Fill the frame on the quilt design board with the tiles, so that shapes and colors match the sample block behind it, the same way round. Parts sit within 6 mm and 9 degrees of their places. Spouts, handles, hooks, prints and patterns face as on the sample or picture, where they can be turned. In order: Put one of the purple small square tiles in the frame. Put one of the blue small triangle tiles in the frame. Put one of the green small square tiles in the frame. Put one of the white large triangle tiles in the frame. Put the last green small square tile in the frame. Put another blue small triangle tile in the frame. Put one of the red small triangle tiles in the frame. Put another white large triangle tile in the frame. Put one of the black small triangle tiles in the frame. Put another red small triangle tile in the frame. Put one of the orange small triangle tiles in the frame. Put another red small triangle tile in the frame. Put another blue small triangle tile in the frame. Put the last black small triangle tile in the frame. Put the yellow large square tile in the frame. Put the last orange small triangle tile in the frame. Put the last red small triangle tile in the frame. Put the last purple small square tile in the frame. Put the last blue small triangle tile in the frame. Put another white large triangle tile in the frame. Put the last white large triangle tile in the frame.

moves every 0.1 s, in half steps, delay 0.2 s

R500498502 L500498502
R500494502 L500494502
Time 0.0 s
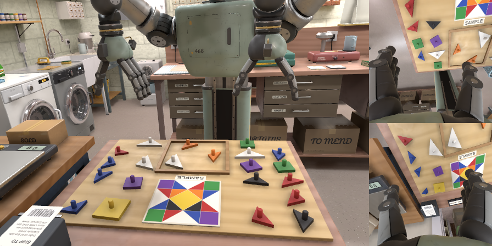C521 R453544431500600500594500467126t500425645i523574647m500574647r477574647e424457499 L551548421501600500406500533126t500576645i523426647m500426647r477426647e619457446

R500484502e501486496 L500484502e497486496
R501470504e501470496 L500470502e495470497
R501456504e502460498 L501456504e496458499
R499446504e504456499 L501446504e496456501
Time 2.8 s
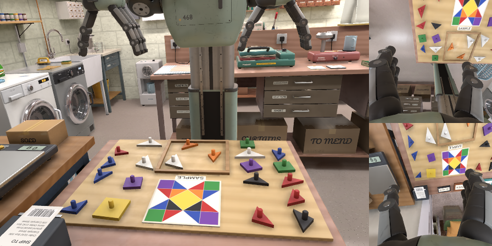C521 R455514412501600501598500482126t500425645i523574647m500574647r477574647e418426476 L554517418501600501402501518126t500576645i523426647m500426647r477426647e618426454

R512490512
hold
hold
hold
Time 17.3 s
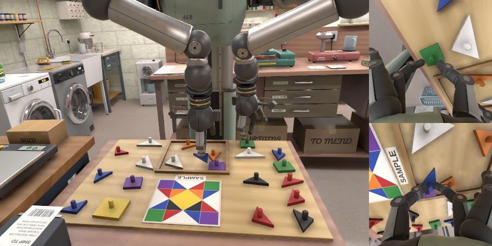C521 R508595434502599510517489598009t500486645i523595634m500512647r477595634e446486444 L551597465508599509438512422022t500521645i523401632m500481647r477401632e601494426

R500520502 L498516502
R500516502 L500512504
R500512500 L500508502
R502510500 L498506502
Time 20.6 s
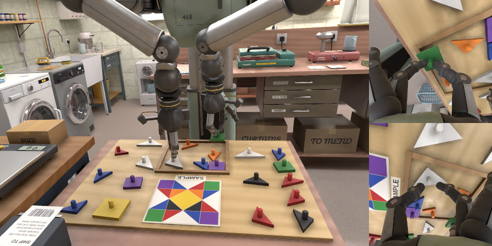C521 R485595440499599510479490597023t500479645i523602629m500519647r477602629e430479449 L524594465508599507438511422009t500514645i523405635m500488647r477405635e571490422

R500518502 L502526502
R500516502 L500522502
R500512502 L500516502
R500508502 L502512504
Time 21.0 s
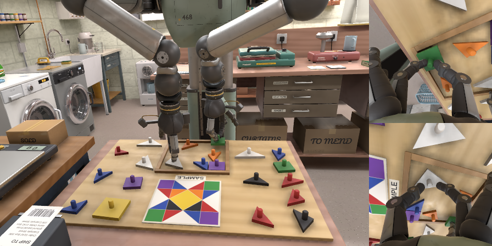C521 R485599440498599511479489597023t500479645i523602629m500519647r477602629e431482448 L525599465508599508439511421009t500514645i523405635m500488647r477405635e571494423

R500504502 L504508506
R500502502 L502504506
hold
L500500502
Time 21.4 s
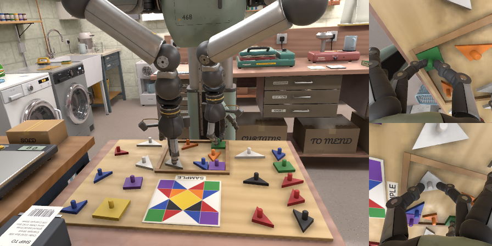C521 R485601440498599510479489597023t500479645i523602629m500519647r477602629e431483448 L525602466508599508439511421009t500514645i523405635m500488647r477405635e571495423

hold
Rt500501500m500498500 Lm500503499
Rt500505500m500495500 Lt500499500m500501500
R500498502500500502500 Lt500501500m500499500
Rm500495500
Rt500505500m500495500 Lt500502500m500499500
Rm500495500 Lt500502500m500499500
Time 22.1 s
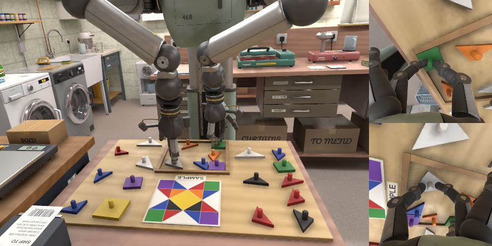C521 R485601440497599510479489597015t500483645i523602629m500515647r477602629e432483448 L525602466508599508439511421010t500515645i523405635m500487647r477405635e571495423

Rt500504500m500495500 Lt500504500m500497500
R500488502500500498500t500501499i500499501m500496498r500499501 L500496502t500507501i500498498m500495500r500497498
R500474502t500501499i500497503r500497503 L500492502t500508501i500495496r500495496
R500462502i500495504r500495504 L500486502t500505501i500494496r500494495
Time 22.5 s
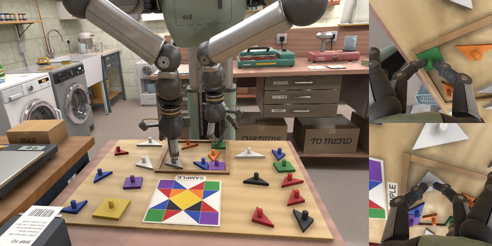C521 R485601440497599510479489597010t500485645i523602629m500512647r477602629e432483448 L525602466508599508439511421013t500516644i523405635m500485647r477405635e571495423

R502456502500504500500t500502499i500495504m500498499r500495504 L502480502t500501500i500495496r500495496
R508466500500520500500e496480502 L502470500500498500500
R510478496500540500500i500498502r500498502 L506466496500494500500r500498498
R516490493500562500500 L519474483500480500500i500499499
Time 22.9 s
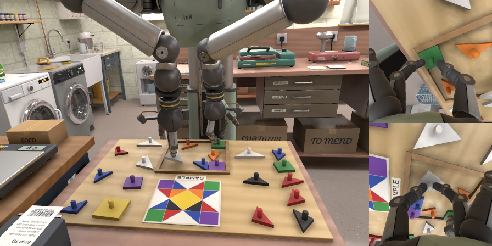C521 R485593440498599510482489598010t500485645i523597634m500512646r477597634e429477449 L525599466508599508439511421023t500522645i523399630m500481647r477399630e572492423

R520498491500582500500 L539484464500462500500
R524500489500594500500i500500499r500501499 L564492441500438500500
R526498489502598500500i500502498e488528506 L583496425500420500500
R528498489500598500500i500501499e494526504 L595498414500408500500
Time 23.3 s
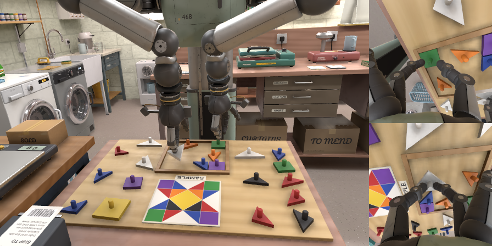C521 R488591438503599510532489594010t500485645i523596635m500512646r477596635e426482450 L531594460506599509457511410022t500521645i523398629m500481647r477398629e587489423

R526498489500596500500i500499501r500499500e494524504 L595500412500406500500
R524500491500598500500 L595502412500404500500
R522500491500596500500r500498501 L593502414500406500500e608486558
R520504493500588500500 L585504421500414498500
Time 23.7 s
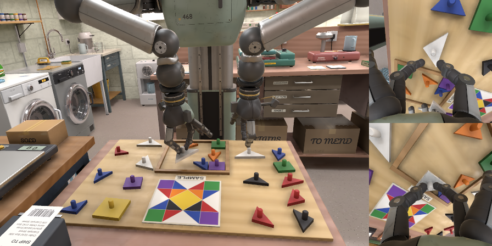C521 R494591435509599506586489549010t500485645i523596634m500512646r477596634e425488451 L551594442499599511524511403022t500521645i523398629m500481647r477398629e619486433

R516506493500574500500 L570508435500428498500
R510504496500548500500 L544510460500454500500
R504504498500524500500 L523508479498476500500
R500500500498510500500 L508502492
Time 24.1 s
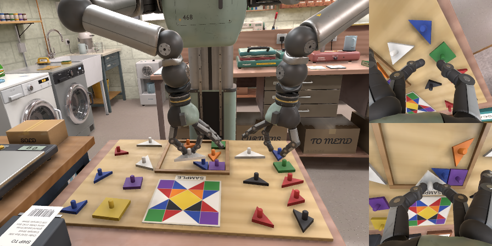C521 R498592433511599500599489491010t500485645i523595635m500512646r477595635e426493451 L568596427494599509574510434022t500521645i523398629m500481647r477398629e632485442

hold
hold
R500500502
R500502502 L498500504
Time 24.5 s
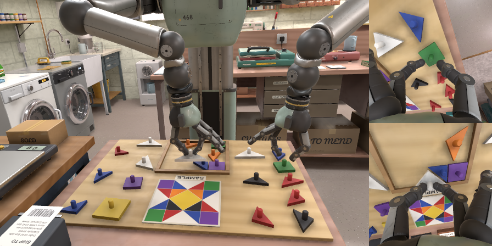C521 R499592432511599499598489484010t500485645i523595635m500512646r477595635e426494451 L570596424493599508578510439022t500521645i523398629m500481647r477398629e633486443

R498510500500502500500 L498504504
R494520500 L498510504
R494526500 L498514502
R496524500 L496516502
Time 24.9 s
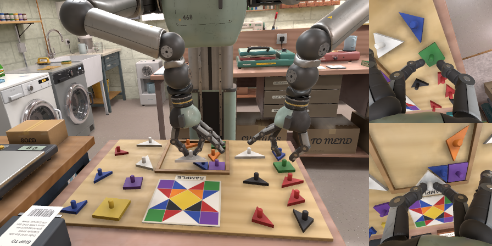C521 R499594432510599499598490483010t500485645i523595635m500512646r477595635e426495452 L570597425493600507578510438022t500521645i523398629m500481647r477398629e633486442

R500520502 L498516502
R502516504e508504498 L498512502
R504512502 L498508502
R504508498 L498504502
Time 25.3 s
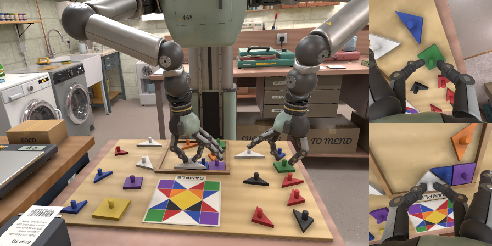C521 R498599432510599499598490483010t500485645i523595635m500512646r477595635e427498452 L570601425493600507578510438022t500521645i523398629m500481647r477398629e632488442

hold
R500500500
hold
hold
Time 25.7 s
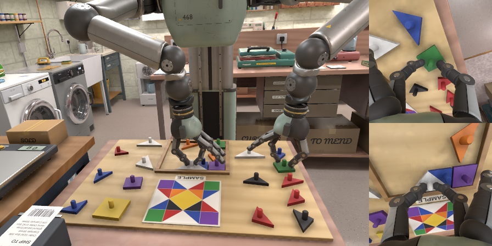C521 R499601431510599499598490483010t500485644i523595635m500512646r477595635e428498451 L570602425494600507578510438022t500521645i523398629m500481647r477398629e632488442

Rt500501500m500499500 Lt500497500m500504500
Rt500500501m500499500 L500500502498498502500t500495500m500506500
Rt500499500m500501500
L498500504500500500500t500495500m500506500
Rt500498500m500502500 Lt500495500m500506500
Rt500498500 Lt500495500m500506499
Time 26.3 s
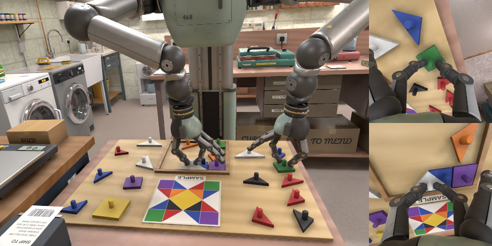C521 R499601431510599499598490483011t500485645i523595635m500513647r477595635e428498451 L570602425493600506578510439013t500517645i523398629m500486647r477398629e632489442

R500498502t500494500m500505500 Lt500499500m500503499
R500494502t500494500m500504500 L498498502t500499499i500502502m500505498r500501502
R500486502t500494500 L498488502i500504503r500502502
R498478502t500498500i500503498m500502500r500503498 L498474500502500500500i500504504r500504503
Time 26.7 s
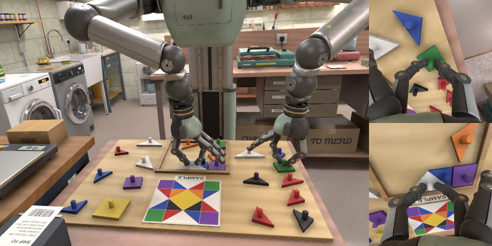C521 R499601431510599499598490483017t500482644i523595635m500516647r477595635e428498451 L570602425493600507578510438009t500515645i523398629m500488647r477398629e632489442

R496468502i500505496m500502500r500505496 L498460500t500498499i500505504m500504498r500506505
R492464500t500501500i500505495r500506496 L494456504
R476472489500496500500i500504497r500505496 L474466507500502498500
R455482476500490500500 L448478508e461490468
